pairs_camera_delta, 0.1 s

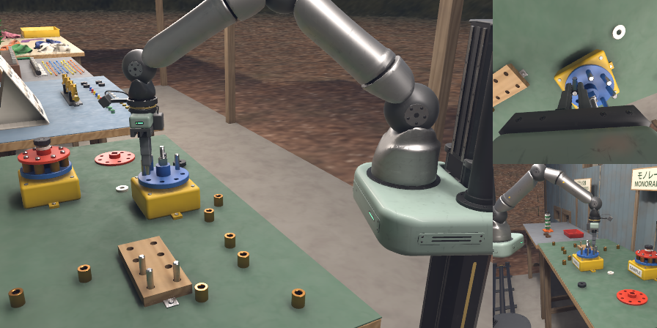R -241 -11 1141, 0 94 35, -5 -35 94, 10. Base. Camera 527, 0 -94 -35

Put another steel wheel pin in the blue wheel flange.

position x=+0 y=+2 z=+0 rotation rx=+0.1 ry=+0.0 rz=+0.1 grip=-10
